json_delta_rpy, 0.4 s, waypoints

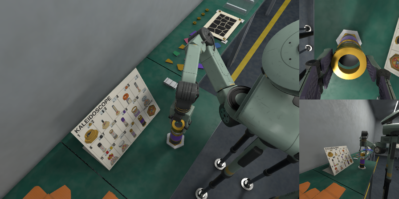R 403 178 192, 0 6 -100, 99 12 0, 58. Base. Camera 232 575 1088, 34 -40 -85, -80 -60 -3

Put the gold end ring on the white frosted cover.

{"arm": {"position": {"x": 0.5, "y": 0.2, "z": -12.2}, "rotation": {"roll": 0.1, "pitch": 0.0, "yaw": 0.0}, "grip": 0.43}, "base": {"forward": 0.1, "left": 0.0, "turn_left": 0.0}}
